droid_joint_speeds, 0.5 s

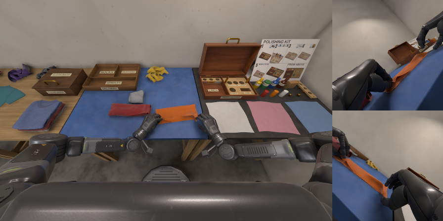R joints 55 59 -121 113 112 63 -47, 395 -198 35, 67 24 -71, 66 25 71, 31, tips 15 23 124, 21 70 126, 4 70 125, -13 70 122, -27 72 109. L joints 42 40 -101 97 -84 -50 136, 422 36 24, 65 -49 -58, -46 35 -82, 0, tips 14 -40 125, 20 -48 125, 5 -49 127, -13 -47 121, -27 -49 110. Torso joints 362. Base. Head 0 54. Camera 65 -1 624, 58 0 -82, 0 -100 0

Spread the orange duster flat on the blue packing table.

[0.00, -0.06, 0.03, -0.05, 0.07, -0.02, -0.01, 0.67, 0.000, 0.000, 0.000, 0.000, 0.000, 0.000, 0.000, 0.000, 0.000, 0.000, 0.000, 0.000, 0.000, 0.000, 0.000, 0.00, 0.00, 0.00, 0.00, 0.00, 0.00, 0.00, 1.00, 0.000, 0.000, 0.000, 0.000, 0.000, 0.000, 0.000, 0.000, 0.000, 0.000, 0.000, 0.000, 0.000, 0.000, 0.000, 0.000, 0.000, 0.000, 0.000, 0.00, 0.00]
